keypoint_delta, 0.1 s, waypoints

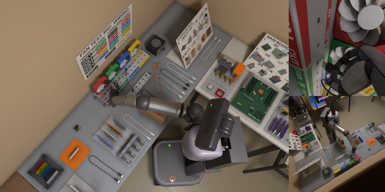R -119 1580 705, 50 59 63, -76 -4 65, 0, tips 15 32 91, 15 50 92, 5 38 53, -8 36 47. Base. Camera 2443, 4 93 36, 100 -5 0

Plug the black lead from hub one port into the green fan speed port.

R500501500499500500499500500t505529470i509469470m500500500r500499501 B500500500
